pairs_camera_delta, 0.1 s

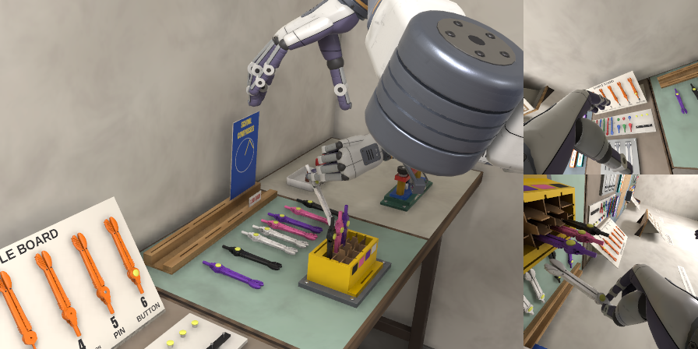R 107 -2 1182, -82 17 54, -48 30 -82, 0, tips 15 38 124, 16 58 126, 6 45 64, -10 42 57, -22 42 52. L 53 -103 791, -3 92 39, 98 10 -15, 96, tips 15 12 123, 21 -106 124, 4 -106 125, -13 -107 122, -28 -104 102. Base. Camera 643, 4 -92 -39

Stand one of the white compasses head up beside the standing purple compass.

R: position x=+37 y=-4 z=-13 rotation rx=+5.2 ry=-2.7 rz=+8.9 thumb thumb_x=+1 thumb_y=+7 thumb_z=-3 index index_x=+1 index_y=-7 index_z=-3 middle middle_x=+0 middle_y=+0 middle_z=+0 ring ring_x=+0 ring_y=+0 ring_z=+0 little little_x=+1 little_y=-1 little_z=+0 | L: position x=+0 y=+0 z=+0 rotation rx=+0.0 ry=+0.0 rz=+0.0 | base forward=+0 left=+0 turn_left=+0.0
